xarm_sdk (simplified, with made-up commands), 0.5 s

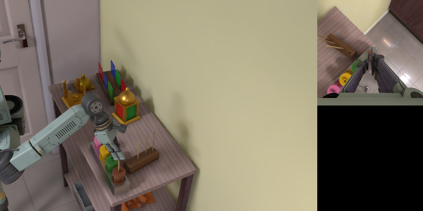R 549 -400 195, 29 -30 -91, -72 -70 0, 4. Base. Camera 117 -1295 1288, 42 64 -64, 87 -49 8
arm.set_servo_cartesian([549.2, -400.2, 195.0, 179.8, -24.8, -45.8])
arm.set_gripper_position(27)
base.move(0.0, 0.0, 0.0)

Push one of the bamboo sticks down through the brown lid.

arm.set_servo_cartesian([549.3, -400.7, 136.5, 179.8, -24.4, -45.7])
arm.set_gripper_position(0)
base.move(0.0, -0.2, 0.0)
